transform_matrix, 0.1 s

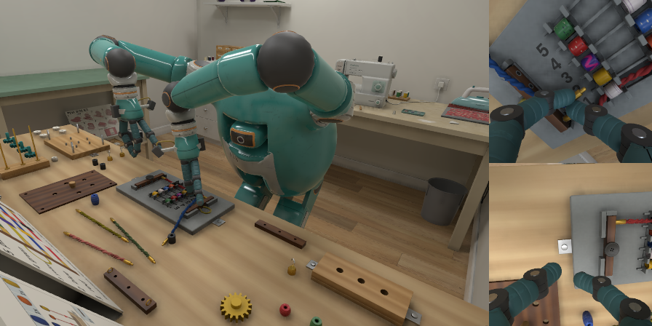R 394 -201 94, 1 10 -99, 0 99 10, 57, tips 0 -17 145, 12 103 128, -12 10 147. L 379 23 43, 0 20 -98, -69 -71 -14, 41, tips 0 5 142, 12 -4 145, -12 -103 128. Base. Camera 851 517 434, -73 -54 -42, -60 80 4
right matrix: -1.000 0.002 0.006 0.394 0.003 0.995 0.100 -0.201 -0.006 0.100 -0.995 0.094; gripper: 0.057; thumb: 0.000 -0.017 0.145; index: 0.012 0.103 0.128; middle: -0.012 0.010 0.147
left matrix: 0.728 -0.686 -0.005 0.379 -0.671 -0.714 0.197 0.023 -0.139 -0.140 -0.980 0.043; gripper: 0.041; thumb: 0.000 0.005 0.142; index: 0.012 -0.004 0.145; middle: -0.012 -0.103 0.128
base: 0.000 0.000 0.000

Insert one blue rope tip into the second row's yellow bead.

right matrix: -1.000 0.002 0.006 0.394 0.003 0.995 0.100 -0.201 -0.005 0.100 -0.995 0.094; index: 0.012 0.102 0.129
left matrix: 0.730 -0.683 -0.030 0.375 -0.662 -0.718 0.217 0.022 -0.170 -0.138 -0.976 0.039; gripper: 0.027; thumb: 0.000 -0.009 0.133; index: 0.012 0.010 0.138
